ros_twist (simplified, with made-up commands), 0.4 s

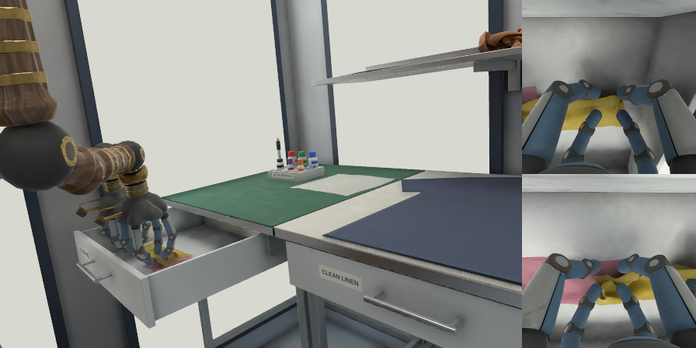R 381 119 715, 10 5 -99, 70 70 10, 43, tips 0 -31 178, 31 0 178, 0 31 179, -31 0 179. L 382 300 709, 10 2 -100, -70 71 -6, 43, tips 0 31 179, 32 0 179, 0 -31 179, -32 0 179. Base. Camera 1 -883 1083, 61 77 -17, 77 -63 -11

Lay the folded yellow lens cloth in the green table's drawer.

right_twist: {linear: {x: -0.038, y: 0.001, z: 0.025}, angular: {x: 0.00, y: 0.13, z: 0.00}}
right_gripper: {position: 0.043}
right_thumb: {thumb_x: 0.000, thumb_y: 0.000, thumb_z: 0.000}
right_index: {index_x: 0.000, index_y: 0.000, index_z: 0.000}
right_middle: {middle_x: 0.000, middle_y: 0.000, middle_z: 0.000}
right_ring: {ring_x: 0.000, ring_y: 0.000, ring_z: 0.000}
left_twist: {linear: {x: -0.039, y: 0.000, z: 0.026}, angular: {x: 0.01, y: 0.13, z: 0.00}}
left_gripper: {position: 0.042}
left_thumb: {thumb_x: 0.000, thumb_y: 0.000, thumb_z: 0.000}
left_index: {index_x: 0.000, index_y: 0.000, index_z: 0.000}
left_middle: {middle_x: 0.000, middle_y: 0.000, middle_z: 0.000}
left_ring: {ring_x: 0.000, ring_y: 0.000, ring_z: 0.000}
cmd_vel: {linear: {x: 0.000, y: 0.000}, angular: {z: 0.000}}
